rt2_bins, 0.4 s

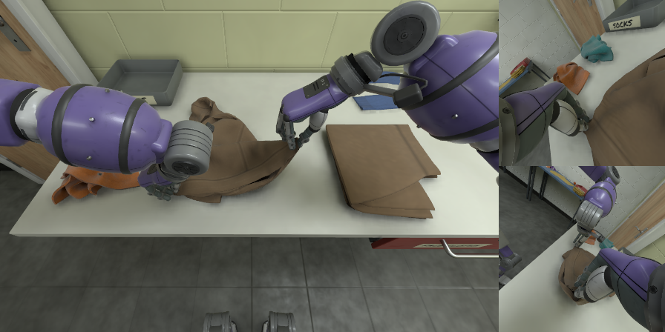R 448 -96 952, 0 0 -100, 0 100 0, 0, tips 15 37 125, 22 51 126, 4 52 126, -13 47 122. L 407 196 825, 0 0 -100, -18 -98 0, 0, tips 14 -40 124, 22 -51 126, 5 -49 125, -13 -47 122. Base. Head 0 55. Camera 172 0 1258, 57 0 -82, 0 -100 0

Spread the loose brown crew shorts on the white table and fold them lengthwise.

0 130 124 134 128 128 128 255 128 128 128 128 128 128 128 128 128 128 128 128 132 130 161 128 128 119 255 128 128 128 128 128 128 128 129 128 128 128 128 128 128 128 128 128
